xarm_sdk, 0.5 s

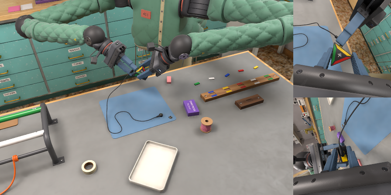R 621 135 132, 8 86 -50, -1 -50 -87, 26. L 600 166 121, 13 -76 -64, -93 -32 18, 50. Camera 1366 608 735, -66 -37 -65, -46 89 -4
right.set_servo_cartesian([621.4, 134.8, 131.9, -119.9, -2.0, -4.5])
right.set_gripper_position(201)
left.set_servo_cartesian([599.7, 165.5, 121.0, 164.0, -48.2, -59.2])
left.set_gripper_position(387)

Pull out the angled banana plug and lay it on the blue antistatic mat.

right.set_servo_cartesian([621.3, 135.7, 131.3, -119.9, -2.0, -4.5])
right.set_gripper_position(0)
left.set_servo_cartesian([599.8, 165.6, 121.2, 164.0, -48.2, -59.2])
left.set_gripper_position(310)
